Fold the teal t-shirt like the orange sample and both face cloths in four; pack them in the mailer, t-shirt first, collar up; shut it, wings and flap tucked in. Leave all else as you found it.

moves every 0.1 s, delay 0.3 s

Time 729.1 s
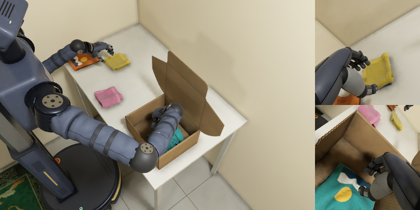C554 R502768413509599494439510578036t515521624i521572626m504572625r487573621l472575609e487686333 L424762527521597514436524427050t515486624i521420625m504421625r487420621l473418609e328750476

R500509500 L488495498499503503500
L493497499
R500501500
hold
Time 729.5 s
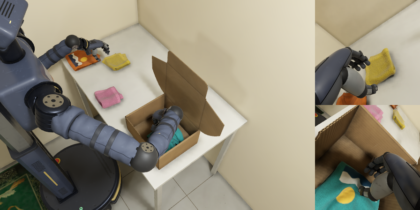C554 R502773413509599494439510578036t515521624i521572626m504572625r487573621l472575609e488688334 L418759526516598511430519431050t515486624i521420625m504421625r487420621l473418609e323748480

hold
R500503500499500499500
R499507501498500499500
R499510501497500498500
R499512501497500497500
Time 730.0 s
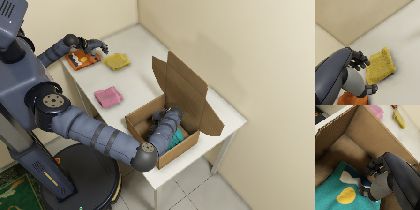C554 R503774413509599494439510578036t515521624i521572626m504572625r487573621l472575609e488689335 L416758526515598510429517432050t515486624i521420625m504421625r487420621l473418609e322747481

R499512501497500497500e503500507
R499512500497500498500
R500510501497500498500
R500508501498500498500
